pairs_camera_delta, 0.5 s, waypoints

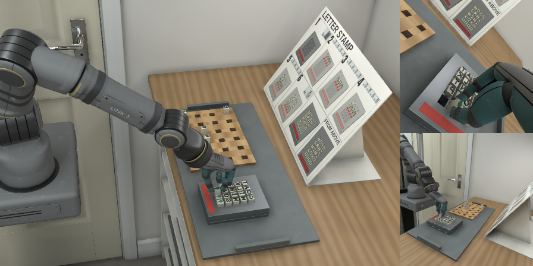R 42 122 1212, -3 78 63, 99 -8 14, 6, tips 13 24 105, 14 48 106, 6 38 53. Base. Camera 913, 3 -78 -63

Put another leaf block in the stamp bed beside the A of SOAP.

position x=-3 y=-14 z=+3 grip=+16 thumb thumb_x=+0 thumb_y=-7 thumb_z=+0 index index_x=-1 index_y=+16 index_z=-1 middle middle_x=+0 middle_y=+0 middle_z=+6 | base forward=+0 left=+0 turn_left=+0.0
